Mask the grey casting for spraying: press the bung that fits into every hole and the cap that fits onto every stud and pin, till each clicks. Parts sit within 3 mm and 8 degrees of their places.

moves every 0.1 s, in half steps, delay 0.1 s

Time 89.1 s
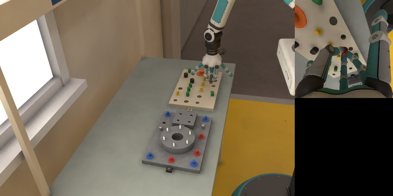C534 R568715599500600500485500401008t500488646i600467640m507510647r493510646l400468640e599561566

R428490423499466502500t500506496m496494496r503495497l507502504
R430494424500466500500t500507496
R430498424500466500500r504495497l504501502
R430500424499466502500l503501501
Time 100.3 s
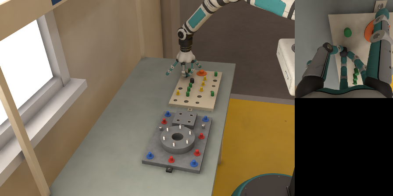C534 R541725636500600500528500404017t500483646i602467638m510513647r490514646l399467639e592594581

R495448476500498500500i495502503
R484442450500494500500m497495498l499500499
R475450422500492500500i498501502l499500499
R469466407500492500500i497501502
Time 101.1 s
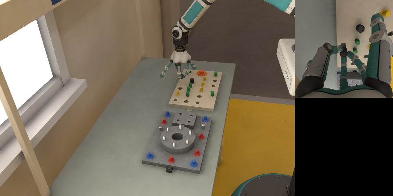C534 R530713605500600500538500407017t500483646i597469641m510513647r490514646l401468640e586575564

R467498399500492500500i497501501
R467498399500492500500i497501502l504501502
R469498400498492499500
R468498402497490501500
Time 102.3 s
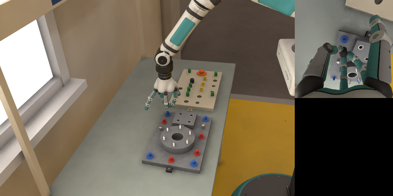C534 R507713539500600501554500416017t500483646i593470643m510513647r490514646l406469643e573573529

R471504413499492502500
R477506427497492501500
R484510443498492499500
R488512464500494500500
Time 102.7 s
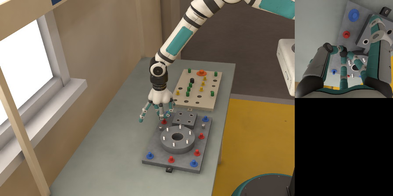C534 R501714522500600500559500420017t500483646i593470643m510513647r490514646l406469643e570577520

R495512481
R498506495499498502500
hold
hold
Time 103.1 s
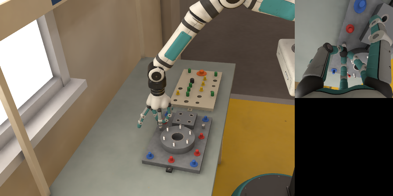C534 R500717520500600500561500421017t500483646i593470643m510513647r490514646l406469643e569579519

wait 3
R503498504
R504496505
hold
hold
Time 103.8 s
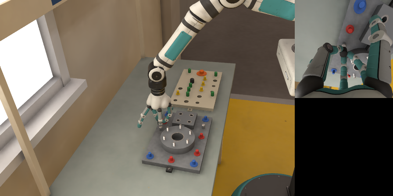C534 R500716520500600500561500421017t500483646i593470643m510513647r490514646l406469643e569578519

hold
R502508501504500497500
R503518499505500496500
R503520499505500496500m497495497
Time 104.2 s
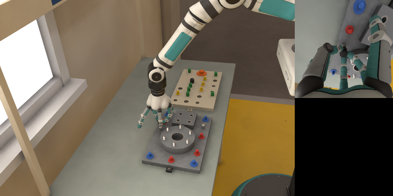C534 R500719520502600502561501421017t500483646i593470643m510513647r490514646l406469643e568581518

R502514501
R503512502500500500500
R503508502
R502504501
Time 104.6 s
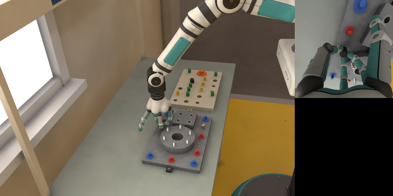C534 R500722520503600503561501420017t500483646i593470643m509512647r490514646l406469643e567583518

R502504501
hold
hold
R503492502
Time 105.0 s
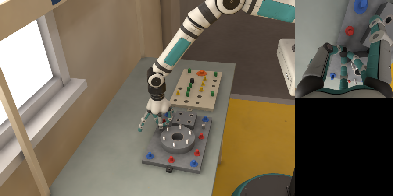C534 R500722520503600503561501421016t500484646i593470643m509512647r490513646l406469643e567583518

R503480502
R502476501
R502478501
hold
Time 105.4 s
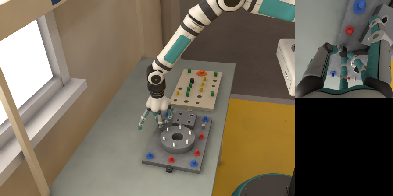C534 R500718520503600503561501421017t500483646i593470643m509512647r490513646l406469643e568580518

R503494502
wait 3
R502498501
hold
hold
Rm498495497r501498499
hold
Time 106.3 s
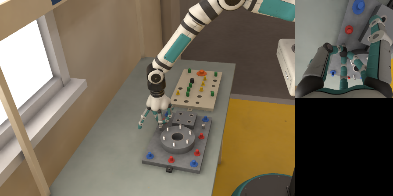C534 R500718520503600503561501421017t500483646i593470643m509512647r490513646l406469643e569580518

R502502501502500501500
R502508501
R503512499501500503500
R502514501
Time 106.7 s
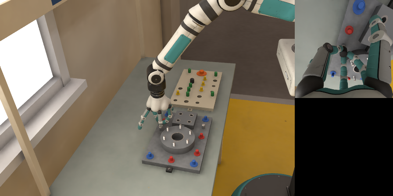C534 R500719520502600504561502421017t500483646i593470643m510512646r490514646l406469643e568581518

R503512502
R503510502
R502506501
R502504501
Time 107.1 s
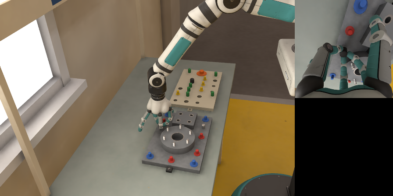C534 R500722520501600504561502421017t500483646i593470643m509512646r490514646l406469643e567583518

hold
hold
R503492502
R503480502
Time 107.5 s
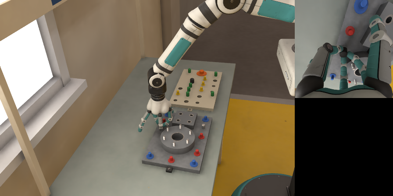C534 R500722520501600504561502421017t500483646i593470643m509512646r490513646l406469643e568583518

R502476501
R502478501
hold
hold
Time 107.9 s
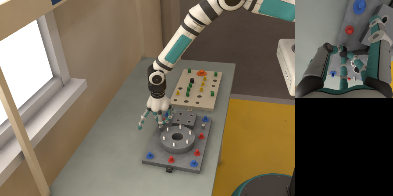C534 R500718520501600504561502421017t500483646i593470643m509512646r489513646l406469643e569580518

hold
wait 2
Rt499506497m498496498
hold
hold
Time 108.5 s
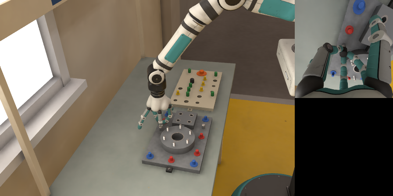C534 R500718520501600504561502421017t500483646i593470643m510512646r489514646l406469643e569580518

hold
R504502500498500503500
R506508501497500505500
R505512503
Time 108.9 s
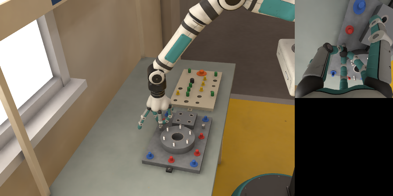C534 R500719520500600503561502421017t500484646i593470643m510512646r489514646l406469643e569580518

R503514502499500502500
R502512501
R502508501
R503506502
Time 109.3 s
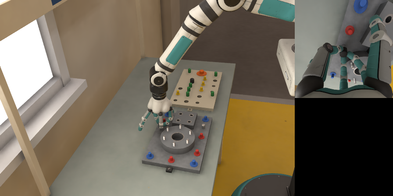C534 R500722520499600502561503420017t500484646i593470643m510513646r489514646l406469643e568581518

R503506502
hold
hold
Rr503497499
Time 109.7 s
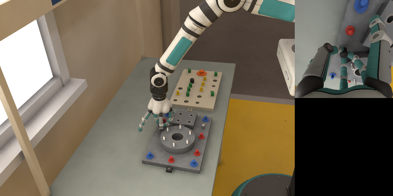C534 R500722520499600503561503420017t500485645i593470643m509513647r489514646l406469643e568582518

hold
R503500502
R503490502
R503480502t499503499r503496498
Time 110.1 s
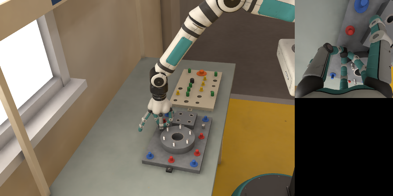C534 R500722520499600503561503420017t500485645i593470643m510513647r490515647l406469643e568581518

R503476502
R503480502
R502488501
hold
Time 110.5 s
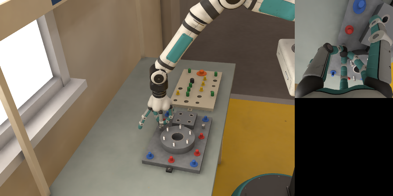C534 R501718520499600503561503420017t500484646i593470643m510513647r490514647l406469643e569579518

hold
hold
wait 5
R501502503
R501508503
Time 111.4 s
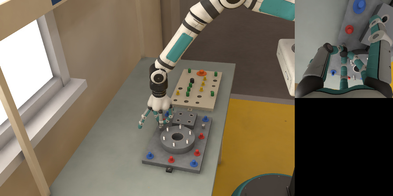C534 R500718520499600503561503420017t500484646i593470643m510513647r490514647l406469643e569579518

R501514503
R501514503m497496498r501496498
R502510501
R503508502
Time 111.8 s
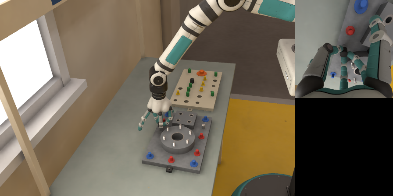C534 R500721520499600502561503420017t500484646i593470643m510513647r490514646l406469643e568581518

R503506502
R502506501
hold
hold
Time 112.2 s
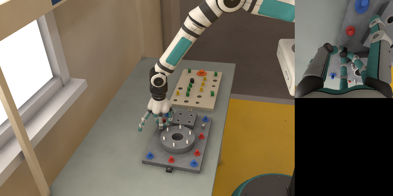C534 R500722520499600502561503420017t500484646i593470643m509513647r490514646l406469643e568582518

hold
R503490502
R503478502
R503472502
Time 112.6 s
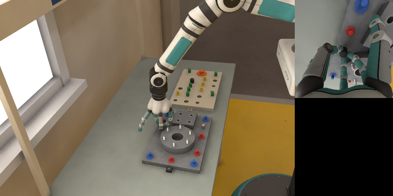C534 R500720520499600503561503420018t500483647i593470643m510513647r489514646l406469643e568581518

R503480502
R502488501
hold
hold
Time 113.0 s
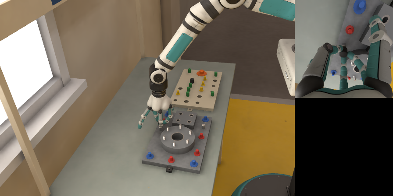C534 R500718520499600502561503420018t500483647i593470643m510513647r489514646l406469643e569579518

hold
hold
Rt499506497m497496498r503497498
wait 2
R502502501
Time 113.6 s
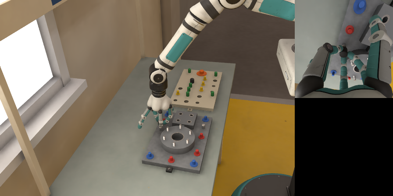C534 R500718520499600502561503420019t500483647i593470643m510514647r489514646l406469643e569579518

R502508501
R502514501
R502514501
R502510501
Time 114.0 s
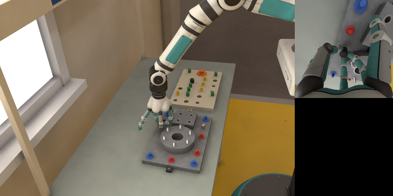C534 R500721520499600502561503420019t500483647i593470643m510514647r489514646l406469643e568581518

R502508501
R502506501
R502504501
R502502501
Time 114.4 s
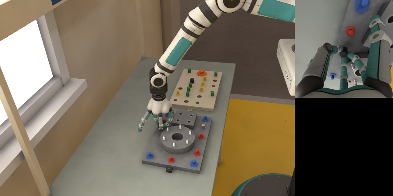C534 R500723520499600503561503420019t500483647i593470643m510514647r489515647l406469643e568582518

hold
hold
R502504501t499508496i501500499m496493496r504495497l499500500
R502510501t499514492i502499499m493489493r507490494l498500499
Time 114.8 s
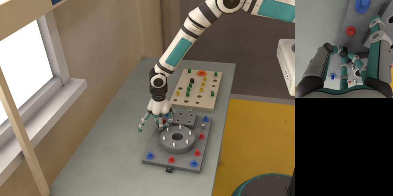C534 R500723520499600503561503420018t500483647i593470643m510514647r490515647l406469643e567583518

R502514501t499521486i501500499m489484488r511485489l499500500
R504516500t499521487i498501501l502501501
R504520500t499520487i496501502l504501502
R504522500t499520487i496501502r509486491
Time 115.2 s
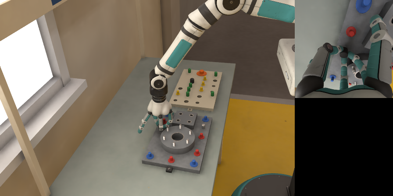C534 R500726520499600503561503420016t500484646i593470643m510513646r491514645l407470643e567585518

R503520499t499520487m488484489r508486491l503501501
R503516499
hold
hold
